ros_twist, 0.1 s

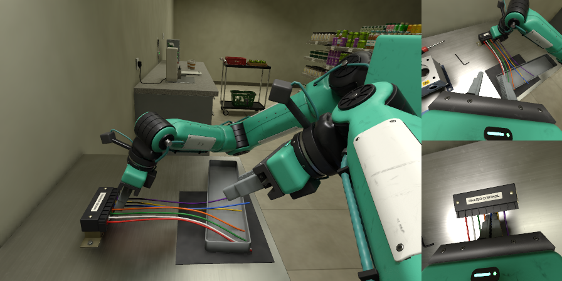R 626 -287 48, 42 -4 -91, -11 -99 -1, 3. L 407 -67 221, 52 -53 -67, -71 -70 0, 40. Camera 536 276 441, -20 -91 -37, -98 19 6

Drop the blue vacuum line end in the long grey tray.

right_twist: {linear: {x: -0.027, y: 0.008, z: -0.001}, angular: {x: 0.00, y: 0.00, z: 0.00}}
right_gripper: {position: 0.000}
left_twist: {linear: {x: 0.003, y: -0.001, z: -0.002}, angular: {x: 0.00, y: 0.00, z: 0.00}}
left_gripper: {position: 0.040}
